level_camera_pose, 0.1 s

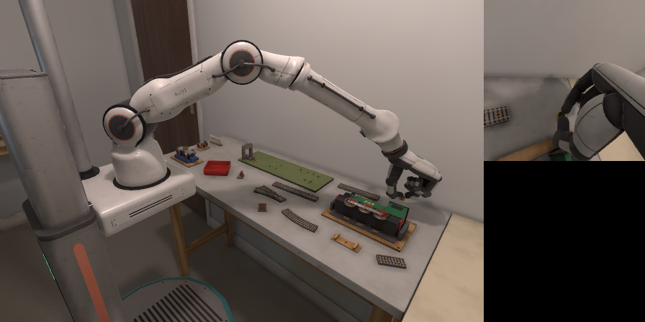R 516 465 697, 3 100 -1, 100 -3 3, 0, tips 25 51 154, 27 80 156, 9 64 89, -14 60 80, -31 59 72. Camera 1376, -1 42 91, 100 2 0
R629616424503600499600497503000t500500500i500500500m500500500r500500500l500500500

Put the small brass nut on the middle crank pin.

R624611422502600500598498517000t501509496i501492496r499500500l501500500
